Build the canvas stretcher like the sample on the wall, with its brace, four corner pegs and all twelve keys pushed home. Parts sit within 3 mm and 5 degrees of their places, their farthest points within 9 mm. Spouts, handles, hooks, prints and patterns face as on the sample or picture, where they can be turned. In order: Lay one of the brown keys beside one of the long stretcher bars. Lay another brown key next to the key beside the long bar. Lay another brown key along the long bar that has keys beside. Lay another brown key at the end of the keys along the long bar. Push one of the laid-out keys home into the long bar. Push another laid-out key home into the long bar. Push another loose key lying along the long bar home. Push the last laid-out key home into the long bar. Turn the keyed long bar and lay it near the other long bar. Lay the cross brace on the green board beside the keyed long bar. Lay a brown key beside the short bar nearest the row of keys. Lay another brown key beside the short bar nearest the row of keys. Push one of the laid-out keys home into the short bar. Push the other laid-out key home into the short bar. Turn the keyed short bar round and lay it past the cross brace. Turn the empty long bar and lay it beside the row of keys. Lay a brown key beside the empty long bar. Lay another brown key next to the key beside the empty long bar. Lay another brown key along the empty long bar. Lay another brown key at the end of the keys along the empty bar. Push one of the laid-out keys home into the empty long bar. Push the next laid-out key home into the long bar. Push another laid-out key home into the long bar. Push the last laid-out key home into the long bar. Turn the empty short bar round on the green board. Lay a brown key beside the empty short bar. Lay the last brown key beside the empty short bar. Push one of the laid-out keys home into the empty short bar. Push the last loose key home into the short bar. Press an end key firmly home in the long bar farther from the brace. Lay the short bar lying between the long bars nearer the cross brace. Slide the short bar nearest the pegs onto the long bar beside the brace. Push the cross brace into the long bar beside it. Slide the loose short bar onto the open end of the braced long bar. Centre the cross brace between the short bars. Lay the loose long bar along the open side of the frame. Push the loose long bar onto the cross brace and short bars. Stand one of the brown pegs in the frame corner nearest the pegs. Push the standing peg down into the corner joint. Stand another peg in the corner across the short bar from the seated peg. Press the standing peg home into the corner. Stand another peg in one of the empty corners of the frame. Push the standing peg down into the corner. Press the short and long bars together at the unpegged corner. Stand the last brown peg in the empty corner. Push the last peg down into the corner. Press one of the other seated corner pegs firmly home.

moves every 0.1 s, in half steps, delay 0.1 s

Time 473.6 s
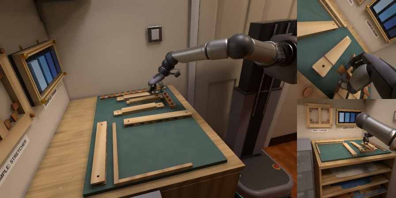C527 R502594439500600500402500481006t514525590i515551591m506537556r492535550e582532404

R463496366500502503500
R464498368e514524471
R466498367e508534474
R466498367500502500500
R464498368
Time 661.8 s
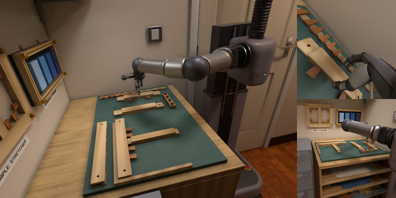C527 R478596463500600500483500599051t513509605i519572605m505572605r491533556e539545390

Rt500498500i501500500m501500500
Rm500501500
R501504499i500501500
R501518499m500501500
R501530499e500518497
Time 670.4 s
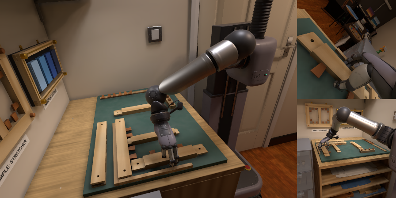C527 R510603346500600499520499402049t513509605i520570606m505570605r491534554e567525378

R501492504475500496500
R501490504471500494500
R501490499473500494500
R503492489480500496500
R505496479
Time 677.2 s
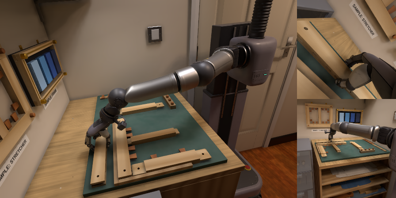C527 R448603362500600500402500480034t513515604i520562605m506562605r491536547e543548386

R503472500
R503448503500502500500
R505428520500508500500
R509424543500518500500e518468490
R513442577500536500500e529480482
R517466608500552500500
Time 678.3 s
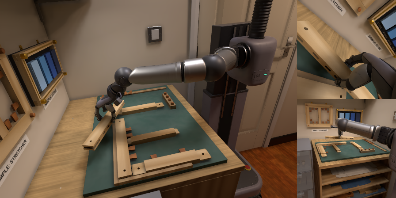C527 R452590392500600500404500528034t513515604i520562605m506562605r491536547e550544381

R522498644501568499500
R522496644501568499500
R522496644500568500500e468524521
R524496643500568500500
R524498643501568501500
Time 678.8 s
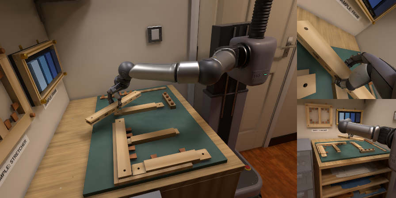C527 R456590421500600500428501569034t513515604i520562605m506562605r491536547e545548384

R524496643501566501500
R523498641501566499500
R520498627500564500500
R517502606500558500500
R513514577501540501500
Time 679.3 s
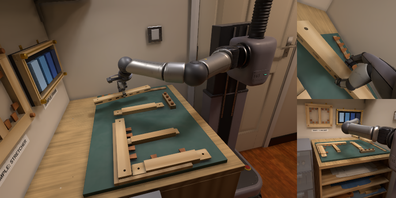C527 R460590447500600500463500593034t513515604i520562605m506562605r491536547e537550391

R510528553t500517497i500491498m499491498
R507540529
R504548513
R504550504
R503546500
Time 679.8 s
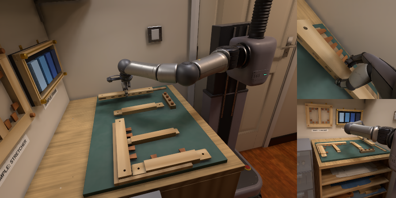C527 R462597458500600500480500598034t512515604i520561605m505562605r491536547e533552396

R501532499500500500500
Re496512504
hold
R503498500
hold
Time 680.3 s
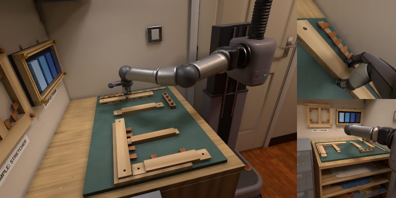C527 R461603458500600500480500598034t512515604i520561605m505562605r491536547e533554396

hold
Rt501509499i499496500m500496499
Rt501500500i500499500m500499500
Rt500499500i500501500m500501500
Rt500498500i500503500m500503500
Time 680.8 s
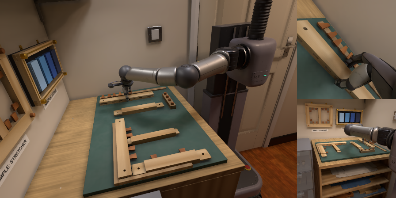C527 R462603458500600500480500598037t513513605i520562605m505562606r491536547e533554396

Rt500497500i500504500m500504500
Rt500494500i500507500m500508500r500499502
Rm500506500r500499504
Rt500498500r500499504
Rr500499505
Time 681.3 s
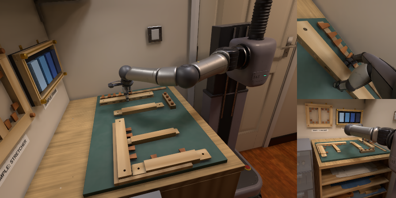C527 R462602458500600500480500598050t513507605i520570605m505570606r491535550e533554396

Rr500499504
R503490500r500499504
R503476500
R503464500
R501458499
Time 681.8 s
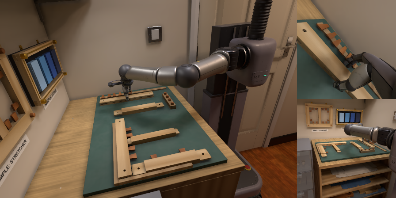C527 R462601458500600500480500598050t513508605i520570605m505571606r491533555e533554396

R501464499
hold
hold
hold
hold
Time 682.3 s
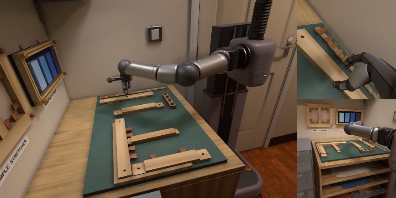C527 R462596458500600500480500598050t513508605i520570605m505571606r491533556e533552396

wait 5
Ri499501500m500499499
Rt500496501i498506501m499490496
Rt500489500i496513500m499474483
Rt500485499i494515499m500470469
Rt500486498i494512498m501478466
hold
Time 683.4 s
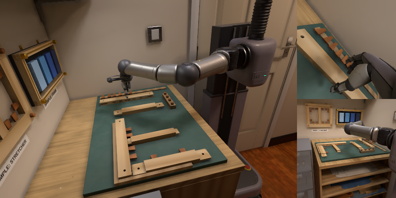C527 R462596458500600500480500598057t513493604i514587605m505539575r491533556e533552396

hold
Rm500499495
Rm500500496
R504494502500494500500m500501497
R504488507500484500500
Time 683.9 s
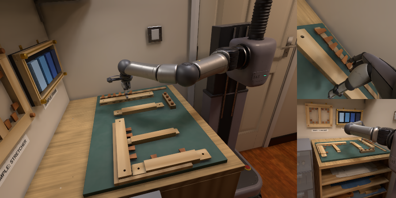C527 R462595458500600500479500598060t513490603i512587604m505536563r491533556e533552396

R505486517500464500500t500507501i500493499
R508488530500438500500t500511498i500488493
R511492542500418500500t500512494i500487490e500452506
R512494549500408500500t500512488i500489488e492448518
R513496553501404501500t500511489i501490493e481454533
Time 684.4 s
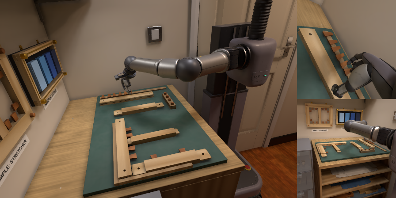C527 R463594463501600499441501581037t513504598i513571595m505537562r491533556e533545396

R513498553503402500500t500512492i501490496
R512500552504400502500t501511497i501491499
R509502543503400503500t501507499i501495500
R507506537503412503500i501495500
R507514532501432501500t500500499
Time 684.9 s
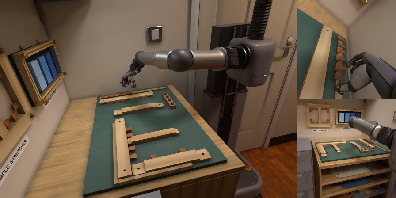C527 R464594472501600499405501532018t514518591i514560592m505537562r491533556e528541405

R506524524501454501500t500500499
R506536516t501503500i500499500
R505534509
R503522503t500501500i500499500
Rt499502499i500496499m500500499r500500499
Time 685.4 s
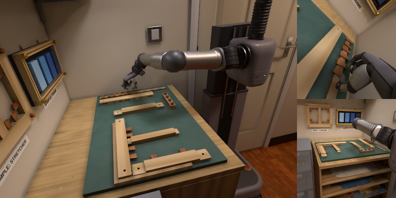C527 R465600477500600500400500507014t514520591i515557592m505537562r491533556e523544414

Rt500502500i499500500m500499500r500501500
Rt500503499i500497499m500500499r500500499
Rt501501500i500502500m500500501r500500501
R503500500
R503508497t500499501
R503518497
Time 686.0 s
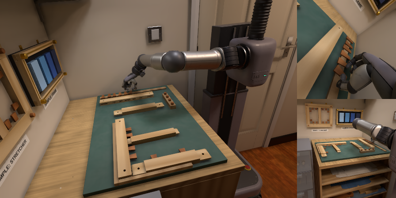C527 R465601477500600500400500507011t515523590i515556591m505536562r491534556e523544414

R503522497
R504522499
hold
hold
hold
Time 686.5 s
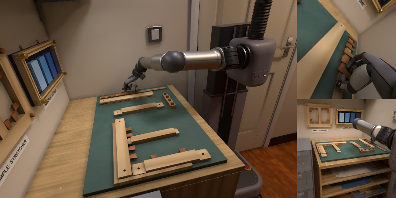C527 R465605476500600500400500507012t514522591i515557591m505537563r491534556e523544414

R501500499t500504500i500497501
Rt500505500i500496501
Ri500496501
R501500499i500495500
Rt500500499i501495500
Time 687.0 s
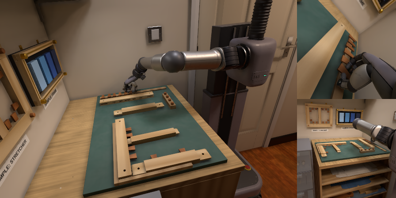C527 R465605476500600500400500507006t514526591i515553592m505537563r491534556e523544414

Rt500499499i500498499m500500499r500500499
Rt500501499i500498498m500500497r500500497
hold
Rt501503499i501497499m500500497
Rm500500497r500500498
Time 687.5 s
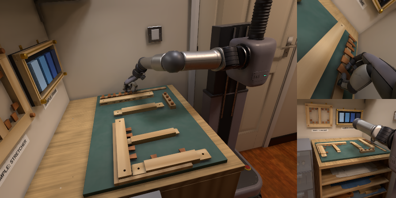C527 R465605476500600500400500507005t514526590i515551591m505537560r491534554e523544414

Rr500500498
Rm500500498r500500498
Rm500500498r500501498
hold
R501488499
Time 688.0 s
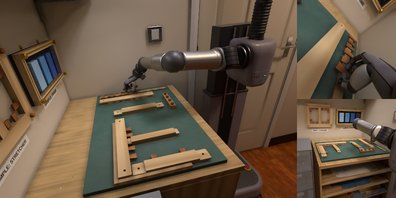C527 R465605476500600500400500507004t515526590i516550591m505537557r491534551e523544414

R501466499
R494444484500498500500t500503499i500497499
R480434456500490500500
R463444423500484500500
R447464397500478500500
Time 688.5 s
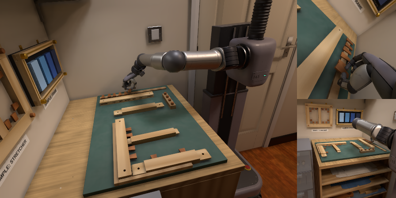C527 R463597473500600500400500504004t515527590i515550591m505537556r491535550e524542411

R439482382500474500500
R436492375500472500500
R440498379499472501500
R446504392499474501500
R460518417499480501500
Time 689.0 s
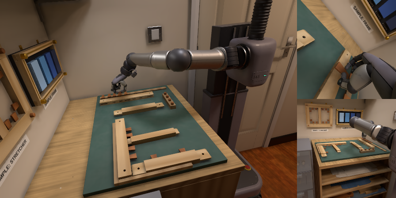C527 R452594452501600500401501488004t515527590i515550591m505537556r491535550e527540406

R473534443
R486546470501494501500
R495550486
R500540494
R501524499
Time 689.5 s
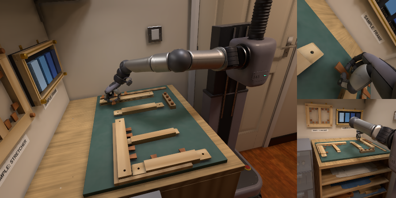C527 R446602440500600500402500479004t515527590i515550591m505537556r491535550e527542406

hold
R503502500
hold
hold
R500498506499500501500
R499500511496500501500
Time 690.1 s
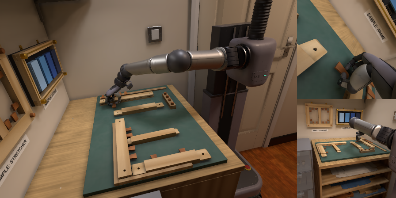C527 R446604440500600500402500479004t515527590i515550591m505537556r491535550e527542406

R498500518494500503500
R499500520
R499498517
R499498514
R499498511
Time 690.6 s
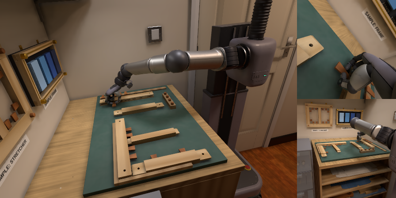C527 R445604443499600498402498479004t515527590i515550591m505537556r491535550e525543409

R499498511
hold
hold
hold
hold
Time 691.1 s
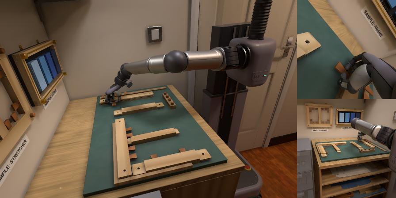C527 R445604445499600498402498479004t515527590i515550591m505537556r491535550e525543410

R503496503
R503498506
hold
hold
hold
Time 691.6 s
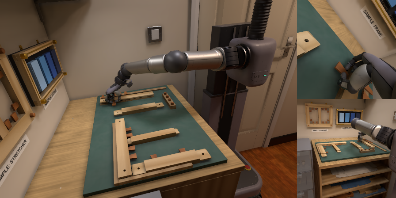C527 R445604446499600498402498479004t515527590i515550591m505537556r491535550e524543410

hold
Rt500502500i500499500
Rt501500500i500499500
Rt500498500i500502500
Rt500496500i500503500
Rt499495500i499506500m500500501r500500501
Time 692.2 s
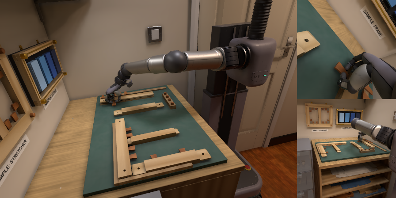C527 R445604446499600498402498479006t515525590i515551592m505537556r491535550e524543411

Rt499495500i499507500m500500503r500499503
Ri499506500m500500505r500499504
Rm500500505
Rr500500502
Rr500500502
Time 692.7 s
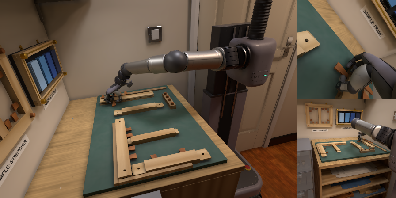C527 R445604446499600498402498479015t514520590i514559592m505536561r491534554e524543411

R501492499m500500501
R501484499
R503470500
R504456502
R509450519
R523450546
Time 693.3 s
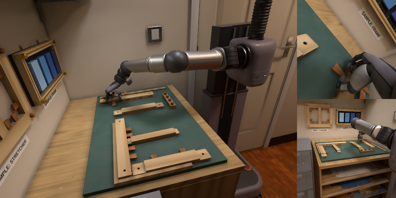C527 R445600446499600498402498479015t514520590i514559592m505536562r491534556e525543410

R534460577t500501500i500498499
R546476599501502499500t500503500i500496499m500500498r500500498
R548488607t500501500i500499500m500501500r501500500
R550496606503502497500t500503499i500498499m500500499r500500499
R543506593t500499500i500499500m500500501r500500501
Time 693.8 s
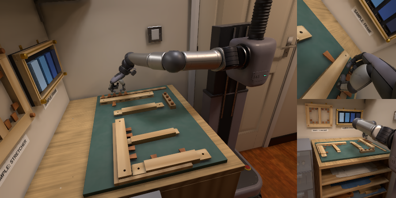C527 R452594463499600498402499480012t514522590i514557591m505537561r492534555e522545416

R533518570t500502500i500497500m500500499r500500499
R523530546t500499501i500501501m500500501r500500501
R514538525
R508532509
R504520502
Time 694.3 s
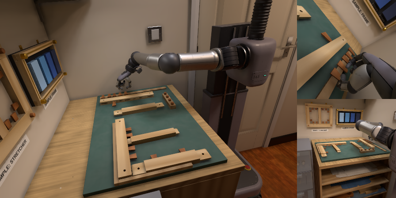C527 R457599475500600499402500480012t514522590i514557592m505537562r492534555e520548422

hold
hold
hold
hold
R503508497501498501500
R504518496
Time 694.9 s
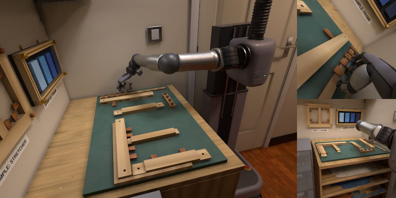C527 R457601475500600499402500480012t514522591i514557592m505537562r492534556e520548422

R504524496
R503522497
hold
hold
hold
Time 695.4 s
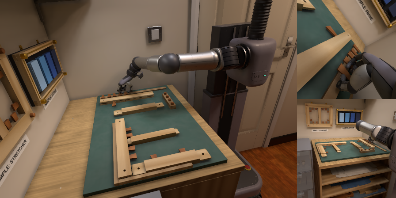C527 R457605475500600500402500479012t514522591i514557592m505537562r492534556e520548422

Rt500504500i500496500
Rt500505500i500495500
hold
Ri501495500
Rt500497500i500499500
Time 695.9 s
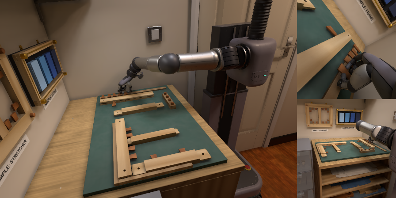C527 R457605475500600500402500479006t514526591i515553592m505537562r492534556e520548422

Rt500499499i500498499m500500499r500500499
Rt500501498i500498498m500500497r500500497
Rt501503499i501497499
Rm500500497
Rm500500497r500500498
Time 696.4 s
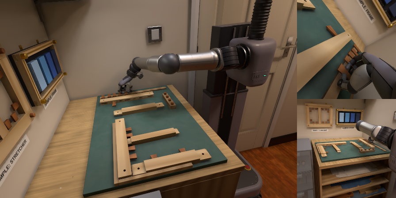C527 R457605475500600500402500479006t514525590i515551591m505537560r492534553e520548422

Ri500497499r500500498
Rt500503499m500500498r500500498
Rr500501498
R503486497
R503464497
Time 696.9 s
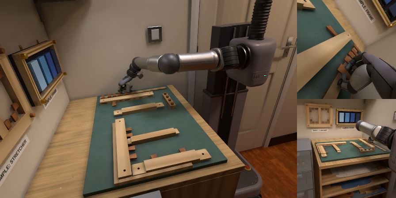C527 R457605475500600500402500479006t514526590i515551591m505537556r492534550e520548422

R501444480
R498434448
R496444409501502499500
R493464379
R491484368
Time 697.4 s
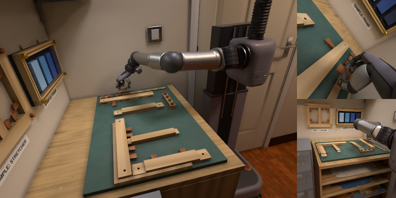C527 R457595463500600500402500480005t514526590i515550591m505537556r492535550e524543412

R492498372500502500500
R495516396
R498534429500502500500
R499546460
R501550483
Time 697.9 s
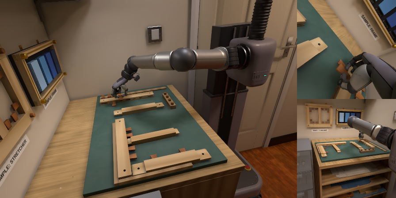C527 R455597445500600500402500481005t514526590i515550591m505537556r492535550e530539402

R502542493
hold
hold
R501502499
hold
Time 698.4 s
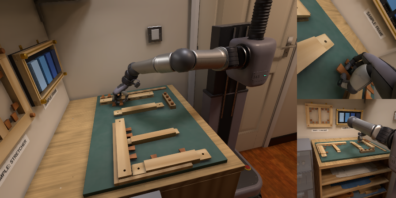C527 R455604443500600500402500481005t514526590i515550591m505537556r492535550e530540402

hold
R500500506496500501500
R499502511492498500500
R498502515492498500500
R498500515
R499498514
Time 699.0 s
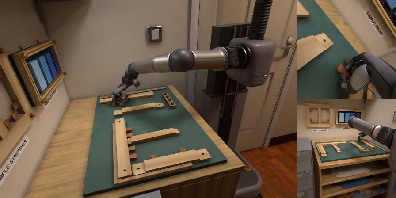C527 R455605445501600497402500480005t514526590i515550591m505537556r492535550e528541405

R499498511
R500498508
hold
hold
hold
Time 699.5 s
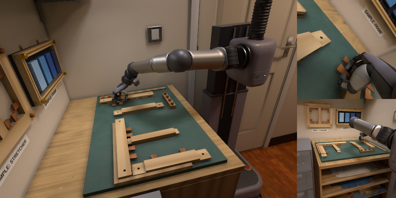C527 R454605447501600496402500480005t514526590i515550591m505537556r492535550e527541406

hold
R503498503
R503498506
hold
hold
hold
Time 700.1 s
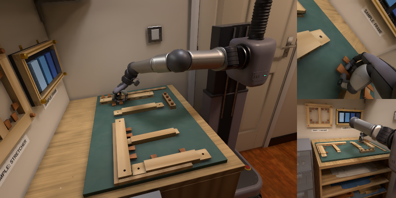C527 R454605447501600496402500480005t514526590i515550591m505537556r492535550e527541406

hold
Rt500502500i500498500
Rt500500499i500499500
Rt500498500i500502500
Rt500497500i500503499
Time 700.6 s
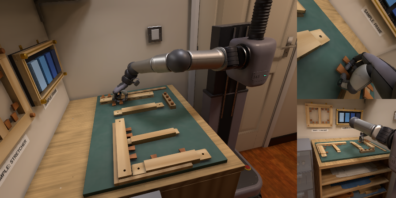C527 R454605447501600496402500480005t514526590i515550592m505537556r492535550e527541406

Rt499495501i499507500m500500501r500500501
Rt500496500i499507500m500500503r500499503
Rt500497500m500500504r500499504
Rm500500504r500499504
R501492499m500500503
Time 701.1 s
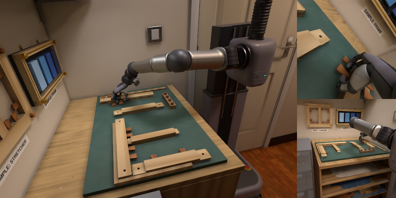C527 R454605448501600496402500480015t514520590i514558591m505537560r492534553e527541406

R501484499
R501470501
R501452504m500500501r500500501
R497446524t500501500i500499500
R489448559503500500500t500503499i500497499m500500498r500501498
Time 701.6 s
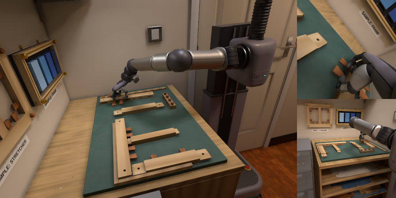C527 R454598448500600496402500480015t514520590i514558591m505536562r492533555e527541406

R481462593504500502500t500501500i500499500m499500500r500501500
R477478615506498500500t500503499i500497499m500500499r500500499
R479498611506498500500t500500501i500500501m500500501r500500501
R483514591t500502500i500497500m500500499r500500499
R491528562t500500501i500501501m500500501r500500501
